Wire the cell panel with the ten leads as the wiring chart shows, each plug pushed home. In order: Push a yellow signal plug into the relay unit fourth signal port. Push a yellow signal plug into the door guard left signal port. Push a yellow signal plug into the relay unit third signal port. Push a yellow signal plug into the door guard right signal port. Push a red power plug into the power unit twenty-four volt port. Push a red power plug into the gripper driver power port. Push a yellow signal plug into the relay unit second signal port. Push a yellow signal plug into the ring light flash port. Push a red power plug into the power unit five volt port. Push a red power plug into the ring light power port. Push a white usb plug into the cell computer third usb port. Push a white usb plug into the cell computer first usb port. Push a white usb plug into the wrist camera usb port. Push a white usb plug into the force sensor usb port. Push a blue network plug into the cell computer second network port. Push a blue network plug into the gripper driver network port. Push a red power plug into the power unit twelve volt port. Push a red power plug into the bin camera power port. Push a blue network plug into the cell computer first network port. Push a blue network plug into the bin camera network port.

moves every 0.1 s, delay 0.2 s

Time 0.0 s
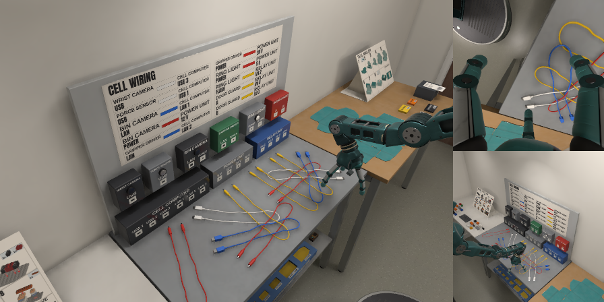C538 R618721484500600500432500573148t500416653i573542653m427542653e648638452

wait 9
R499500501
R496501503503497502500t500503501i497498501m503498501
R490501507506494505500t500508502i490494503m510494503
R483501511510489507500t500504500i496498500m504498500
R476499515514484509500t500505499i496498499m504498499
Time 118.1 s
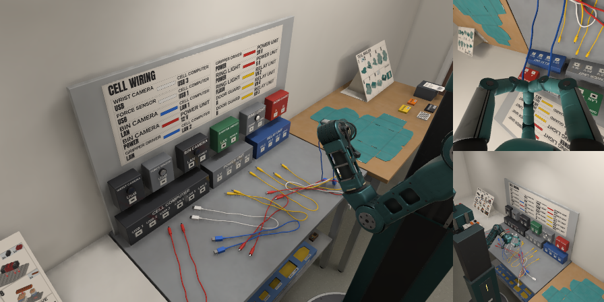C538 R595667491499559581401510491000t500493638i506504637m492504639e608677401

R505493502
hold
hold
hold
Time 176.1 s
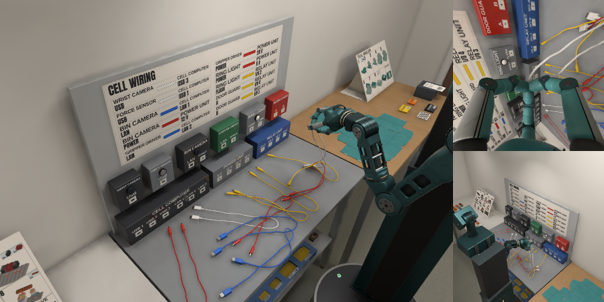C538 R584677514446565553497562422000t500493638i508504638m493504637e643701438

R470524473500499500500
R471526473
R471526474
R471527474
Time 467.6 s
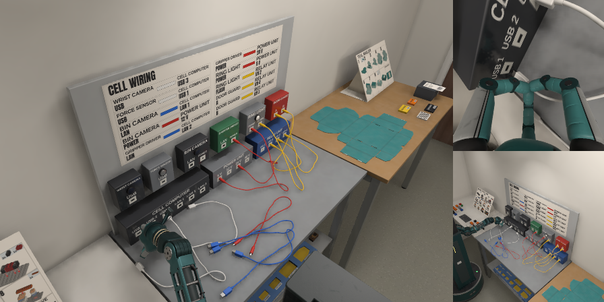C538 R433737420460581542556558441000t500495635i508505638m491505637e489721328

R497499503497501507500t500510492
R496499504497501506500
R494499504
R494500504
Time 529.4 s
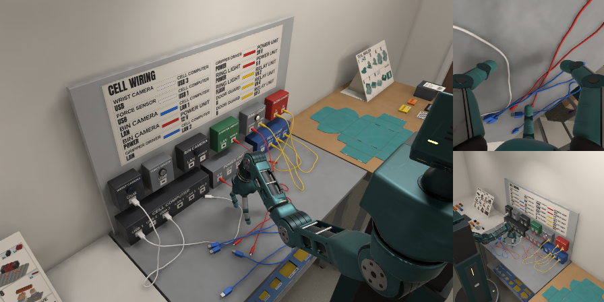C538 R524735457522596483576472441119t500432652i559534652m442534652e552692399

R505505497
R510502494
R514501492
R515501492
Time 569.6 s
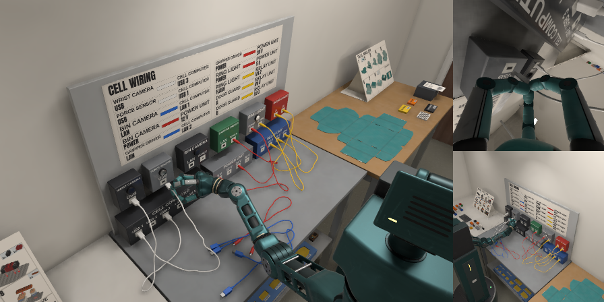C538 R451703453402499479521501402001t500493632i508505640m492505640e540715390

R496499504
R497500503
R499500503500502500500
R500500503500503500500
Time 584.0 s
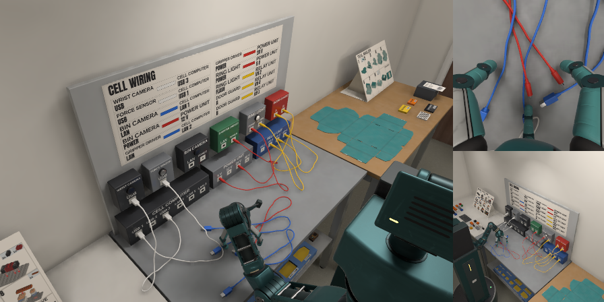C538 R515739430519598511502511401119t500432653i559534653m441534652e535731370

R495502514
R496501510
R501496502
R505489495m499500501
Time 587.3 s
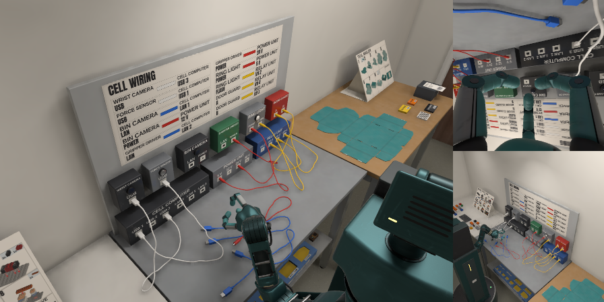C538 R505714439447535578426437478027t500476637i518510637m482511636e544739363

R498502500487505536500t500502499i498499499m502499499
R498502500481506533500t500504498i496497497m505497497
R498501501476505530500t500501501i501501501m499500501
R498501501473504529500t500500501
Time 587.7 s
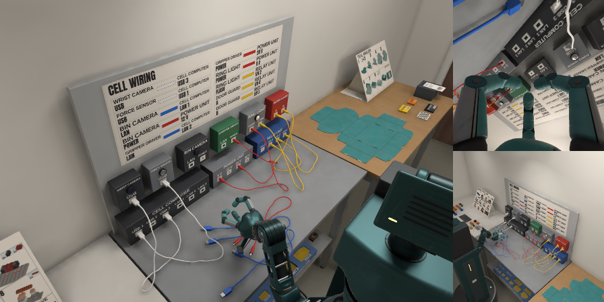C538 R504714439439515578471404496023t500479636i516509636m483510636e553743361

R498502501472504529500
R498502501471505527500
R498501501470505525500
R498501501468505521500
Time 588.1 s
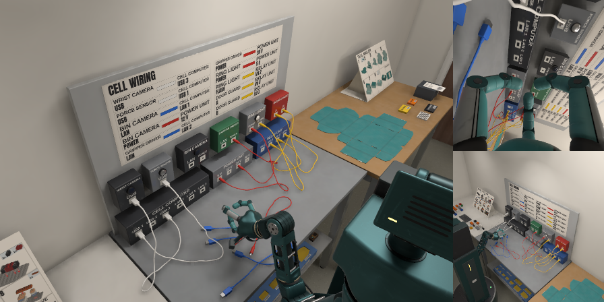C538 R503715440438519577516408535023t500480636i517510636m483510636e556741366

R498502501465505517500
R498502502463504514500
R497503502462504512500
R497503502462504508500
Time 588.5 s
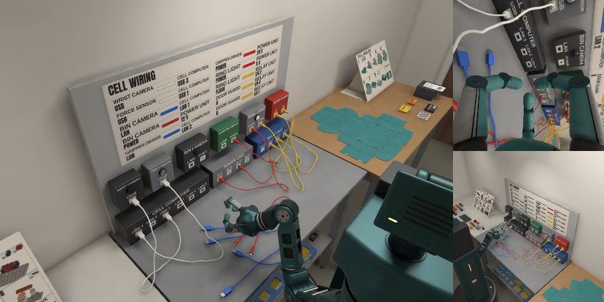C538 R502716440437536569545444570023t500480636i517510637m483510637e558737373

R497504503461504505500
R496506504461505501500
R495507504461506497500
R493509503462509494500
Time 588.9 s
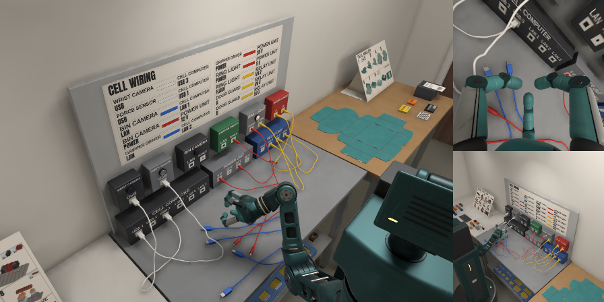C538 R501718440435562544554497584023t500480636i517510637m483510637e559729384

R493510503464513494500
R494511502469520500500
R495511501474527506500
R495512501477531508500
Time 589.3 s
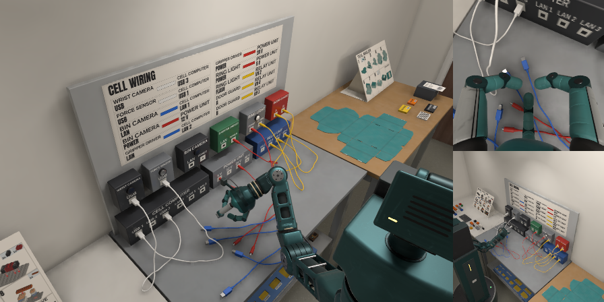C538 R498723441444582510566537566023t500480636i517510637m483510637e556718393

R494513501478530509500
R491518501483524508500
R490522501488516505500
R490520500494508502500
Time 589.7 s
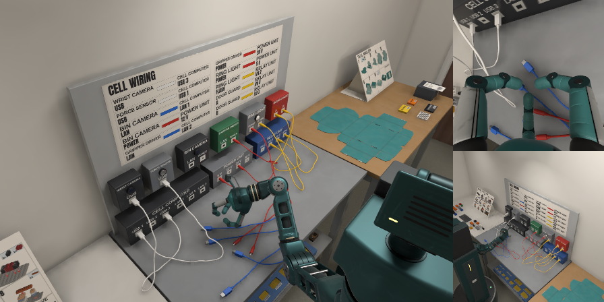C538 R496728441439579503579560515023t500480636i517510637m483510637e558726387

R493515500498503501500
R496508500
R499503500
hold
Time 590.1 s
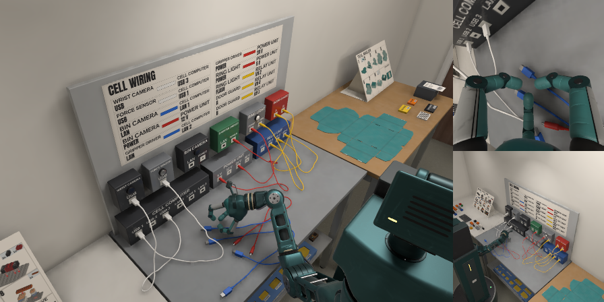C538 R491736442436577503577564495023t500480636i517510637m483510637e558731381

hold
hold
R496502500500498500500
R492506501500496500500
R488510501500494500500
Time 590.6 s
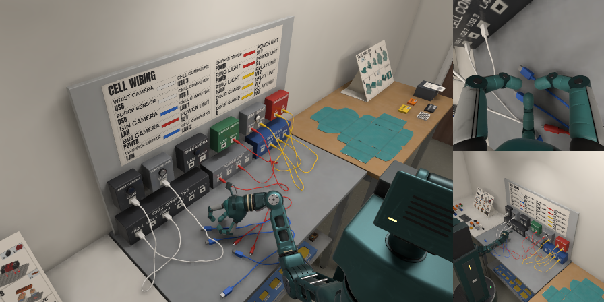C538 R491737442436577503576564495023t500480636i517510637m483510637e557731381

R487513501500494500500
R491513501
R495513500500499500500
R498511499
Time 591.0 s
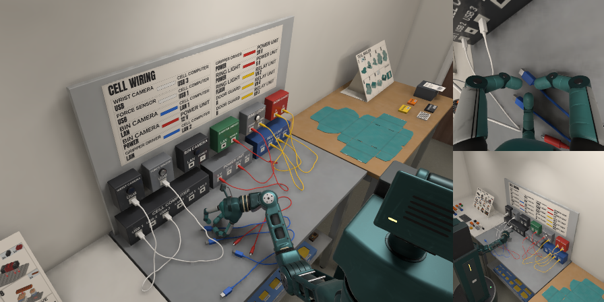C538 R487741442436577498577564501023t500480636i517510637m483510637e555729383

R500507500
R500506500
Rt500503500i498499500m502499500
Rt500505500i496498500m504498500
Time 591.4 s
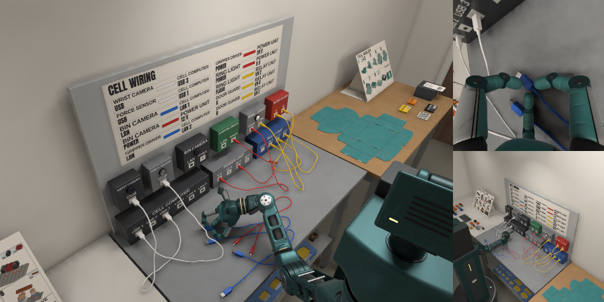C538 R485744442436576498576564502023t500480636i517510636m483510637e555729383

Rt500505500
Rt500504500i496498500m504498500
Rt500504500i496498500m504498500
Rt500504500i496498500m504498500
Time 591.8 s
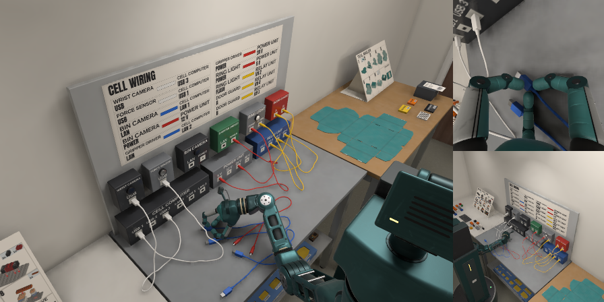C538 R485744442436577498577564502016t500484636i514508636m486508636e555729383

R499505499t500504500i496498500m504498500
Rt500504500i496498500m504498500
Rt500502498i498499498m503499498
Rt500503497i496498496m504498496
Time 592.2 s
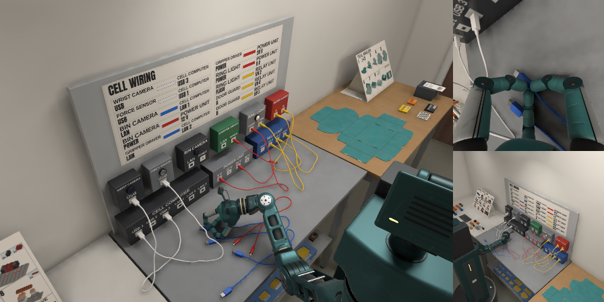C538 R485745442436577498577564502007t500488637i511506636m489506636e555729383

hold
Ri495497497m505497497
Ri494497496m505497496
Rm506497496
R499504499t500502499i493496495m507496495
R499500499t500503499i492496494m508496494
R499496499i491495494m508495494
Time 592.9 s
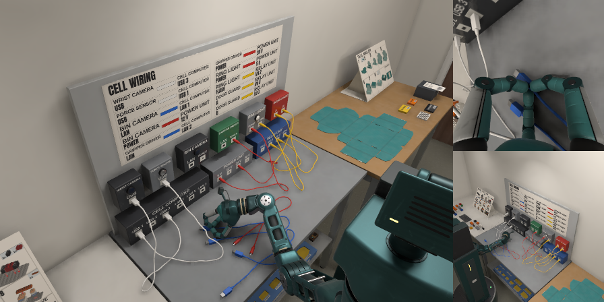C538 R485745442436577498577564502006t500490635i510506636m490506636e555729383

R499489500i491495493m509495493
R500483500t500505497i491495493m509495493
R501482500i491495493m509495493
R500484500t500505498i490494493m510494493
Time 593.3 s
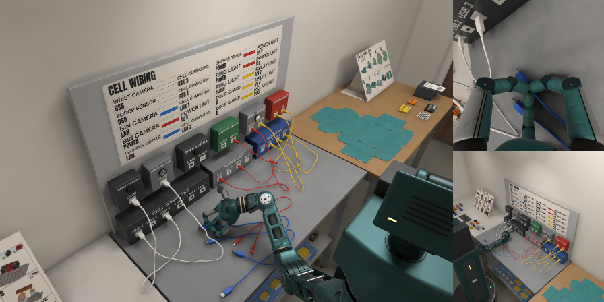C538 R485742442436577498577564502002t500492634i509505635m491505635e555729383

R500489500t500504498i489494492m511494492
Rt500505497i488493491m512493491
Rt500506497i487493490m513493490
Rt500506496m513492489
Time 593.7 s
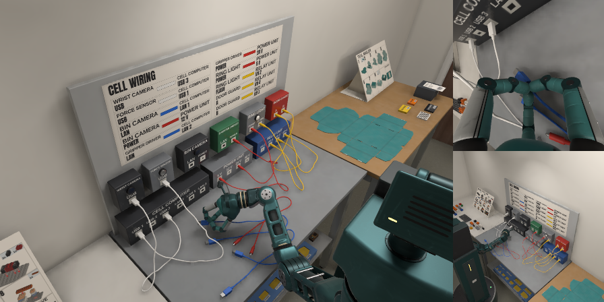C538 R485736442436577498577564502001t500494633i509505636m491505636e554727385

R500500501t500507496i486492489m514492489
R499500504500504501500t500507495i485491488m515491488
R499500508500509501500t500508495i484491487m516491487
R498501511501517502500t500509494i483490486m517490486
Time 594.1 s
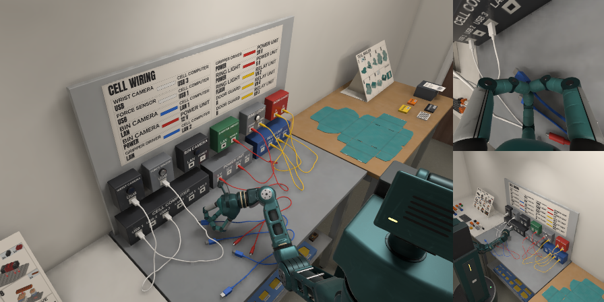C538 R485736442436577498577564501001t500494634i509505636m491505636e554727385

R497501514501524503500
R496501516501529503500t500510493i483490485m517490485
R495500518502533503500
R494500519503534504500i482490484m518490484
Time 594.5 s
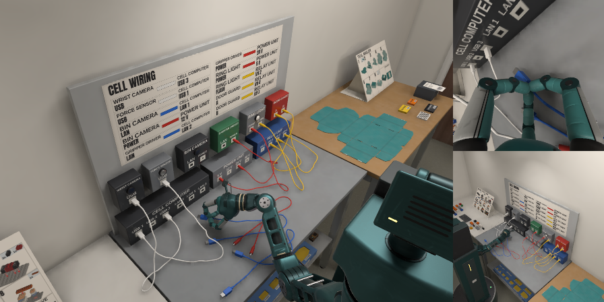C538 R484736449436575517572567480000t500494635i508505637m492505637e554732380

R492500519503531504500
R488501520502521502500
R486501520502509501500
R488501516501503500500
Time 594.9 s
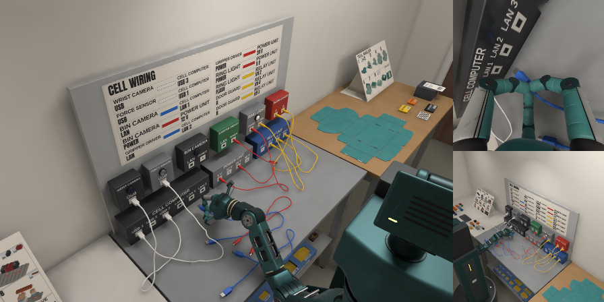C538 R481736457447571547552571453000t500494635i508505637m492505637e550737370

R492502510
R495500505
R498500501
hold
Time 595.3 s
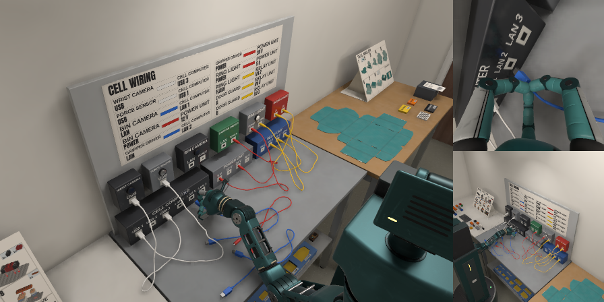C538 R477737464449570550550571451000t500494635i508505637m492505637e546734373

hold
hold
R499500501502500498500
R498499502504500496500
R498499503505499494500
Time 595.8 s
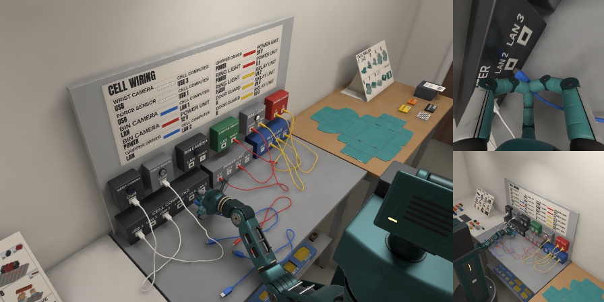C538 R476737464449570550550571451000t500494635i508505637m492505637e545733373

R497499503506499493500
R496499504504500495500
R495499505502500497500
R496500504
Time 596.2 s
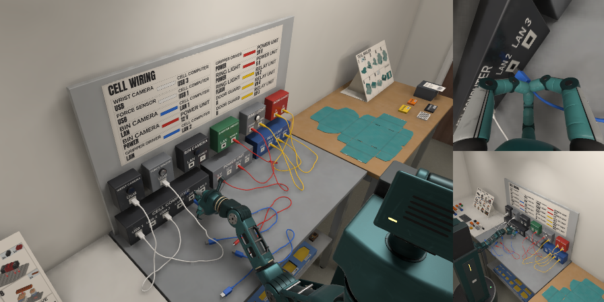C538 R475737465455570555557570457000t500494635i508505637m492505637e544733373

R497500503
R497500503
R496500504
R495500505
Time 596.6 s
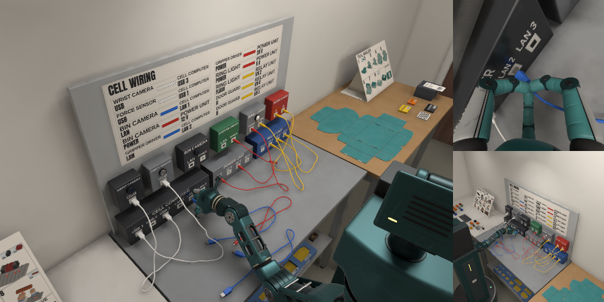C538 R473737467456570556558570458000t500494635i508505637m492505637e542731375

R494500506
R494499506
R494499506
R495501505
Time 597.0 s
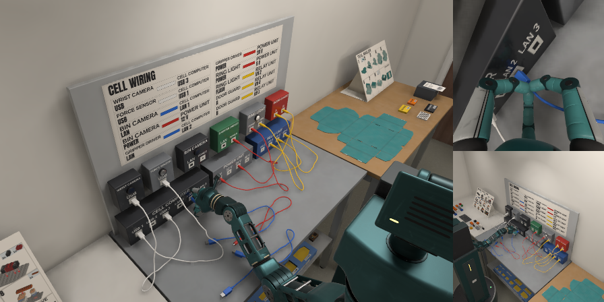C538 R472737468456571556558570458000t500494635i508505637m491505637e541729376

hold
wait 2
R498500501t500509493i484491485m516491485
R499500499t500504497i490494491m510494491
R500501498t500492501i502501498m498501498
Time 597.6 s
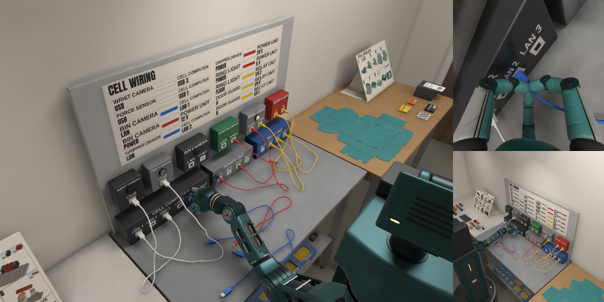C538 R472737469456571556558569458000t500494635i509505637m491505637e540729377

R502500497t500486503i509505499m491505499
R504496494t500485503i510506499m490506499
R507492492t500492501i509505501
R510488490i503502501m497502501
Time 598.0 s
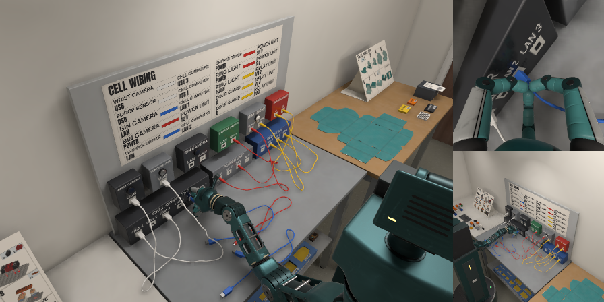C538 R472737469456570556558570458007t500488636i511506636m490506636e541729376

R515485485
R522480477
R528475471t500501500
R529476470
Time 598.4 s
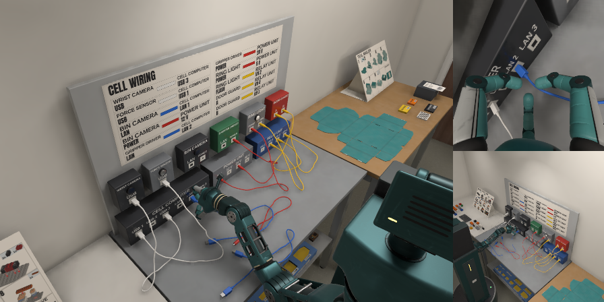C538 R476732464456570556558570458025t500480637i518510637m482510637e543732373

R527479472i499500500
R520485480
R512491488
R506496494
